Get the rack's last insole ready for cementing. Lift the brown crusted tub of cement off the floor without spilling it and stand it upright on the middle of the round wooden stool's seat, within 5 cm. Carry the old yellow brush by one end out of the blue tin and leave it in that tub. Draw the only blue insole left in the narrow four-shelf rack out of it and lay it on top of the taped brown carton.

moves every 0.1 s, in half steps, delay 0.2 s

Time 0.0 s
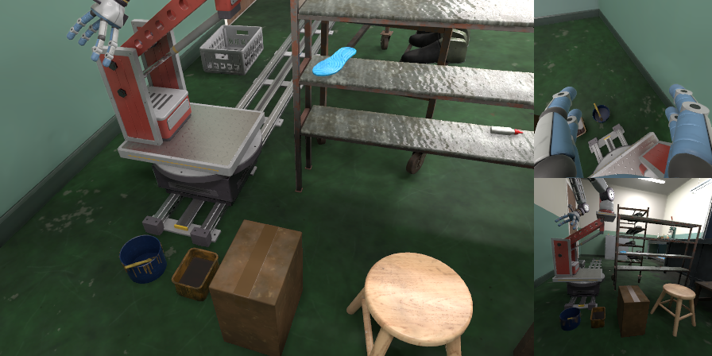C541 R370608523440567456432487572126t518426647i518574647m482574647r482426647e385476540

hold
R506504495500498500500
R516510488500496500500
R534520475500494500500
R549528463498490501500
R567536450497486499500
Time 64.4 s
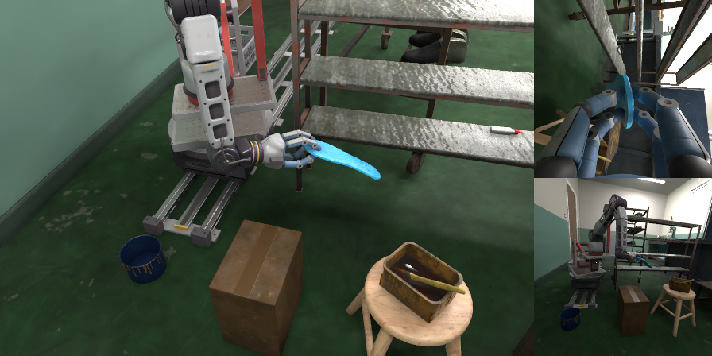C541 R521672479594521527520402506001t519496646i518513648m482513648r482496646e458566478

R503530479500540500500
R501528479500540500500
R500526482501540502500
R498526483501540502500
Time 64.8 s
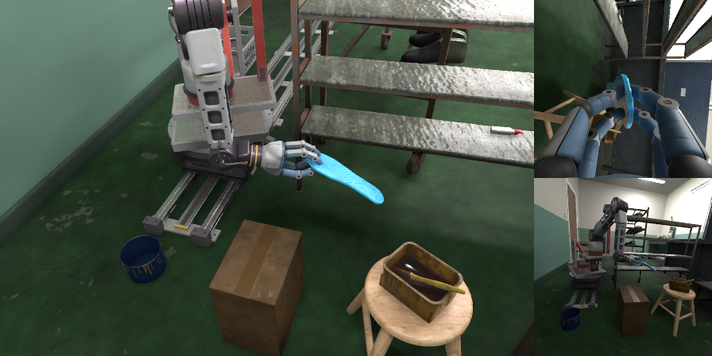C541 R522678473598521501521402501001t519496646i518513648m482514649r482496646e460571476

R497524484500540500500
R495522485500542500500
R494520487498542501500
R493520490498540501500
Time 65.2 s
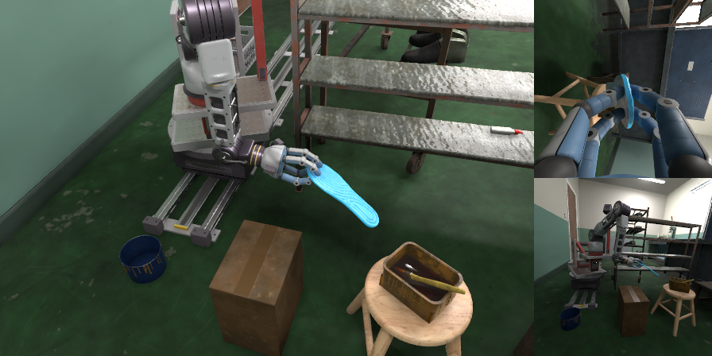C541 R522683469594522475521402495001t519496646i518513648m482514649r482496646e465576474

R491518491500540500500
R489516492500540500500
R488514493501540502500
R486516494501540502500
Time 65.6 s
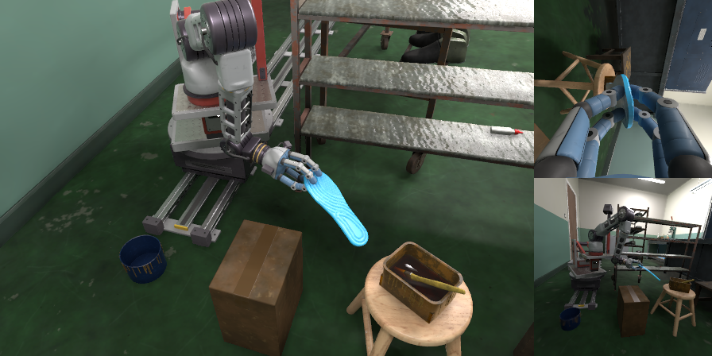C541 R520687466584522450519402490001t519496646i518513648m482514649r482496646e476583475

R487512495500542500500
R485512496500542500500
R484510499500542500500
R481510498502540499500
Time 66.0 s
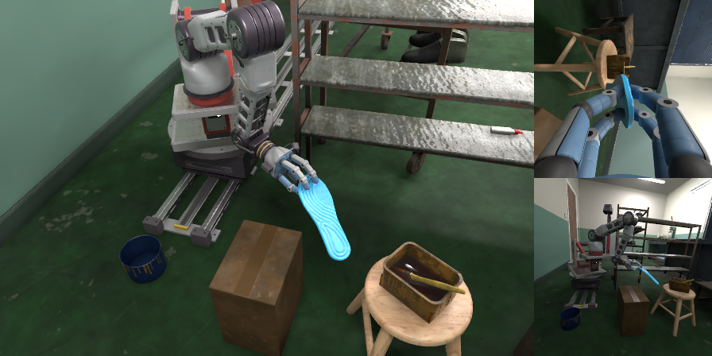C541 R517690463567523429517403484001t519496646i518513648m482514649r482496646e491587481

R482508500502540499500
R479508499500542500500
R479506501500542500500
R477506502499542498500
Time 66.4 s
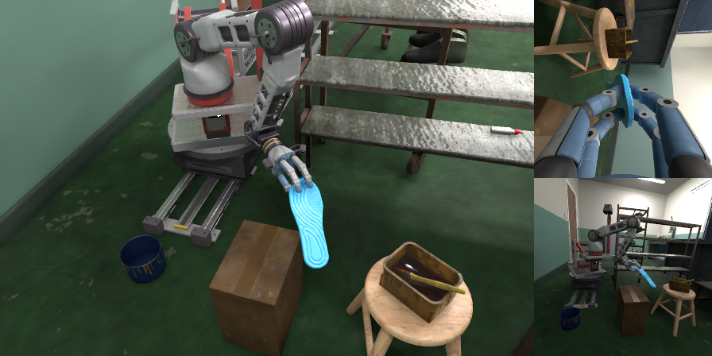C541 R513692462546523414512403480001t519496646i518513648m482514649r482496646e507590491

R477504502501542497500
R475506503502542499500
R473504504502542499500
R473504504502540499500
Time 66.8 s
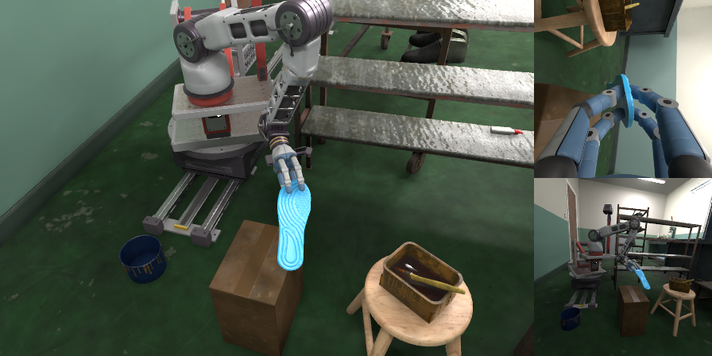C541 R507693463520523405506403478001t519496646i518512648m482514649r482496646e518590503

R474502506502536499500
R478502506502532499500
R482502504502526499500
R489502501500518500500
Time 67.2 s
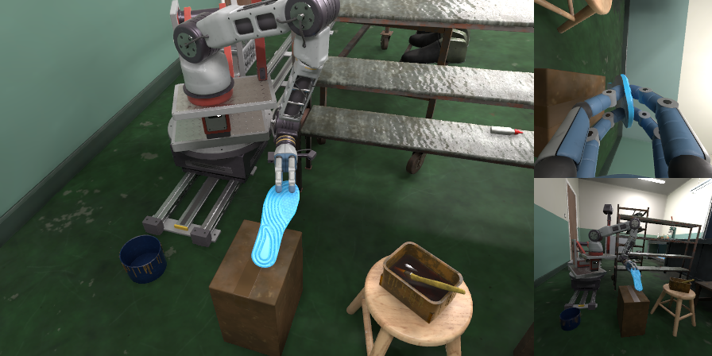C541 R501694463495524403499403476001t519496646i518512648m482514649r482496646e523588511

R494500501
hold
hold
hold
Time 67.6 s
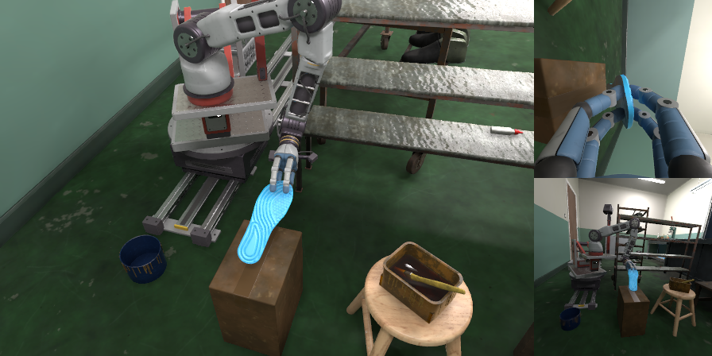C541 R498694464482524405496403476000t519496646i518512648m482514649r482496646e525587514

hold
hold
R501512502
R502528504502500499500
